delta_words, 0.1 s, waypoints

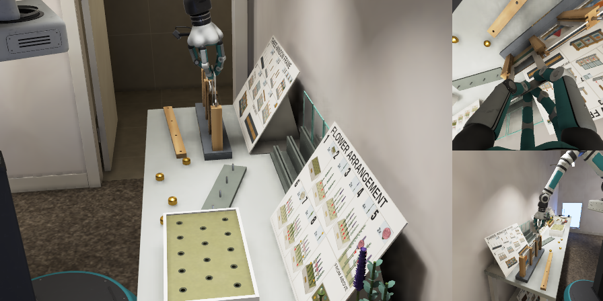R -51 526 1571, 18 98 2, 98 -18 12, 2, tips 0 -5 145, 29 -9 147, 7 9 147, -6 9 147, -29 -10 146. Base. Camera 784, -1 45 89, 100 2 0

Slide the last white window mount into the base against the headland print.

R down 30 cw 1 close 2t500510494i500500500m495493496r506492494l500500500 B500500500
